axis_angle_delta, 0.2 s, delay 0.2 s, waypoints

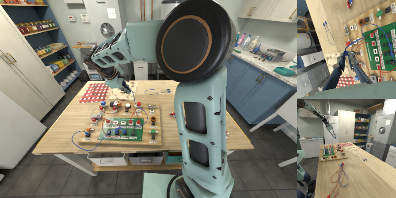R 493 304 290, 46 -19 -87, -88 -3 -47, 13. Base. Camera 3 140 674, 73 5 -68, 6 -100 0

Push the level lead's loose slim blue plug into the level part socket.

position: 0.8 2.2 -1.9; rotation: -0.38 -0.05 0.93 24.1; gripper: 0.0
base: 0.0 0.0 0.0
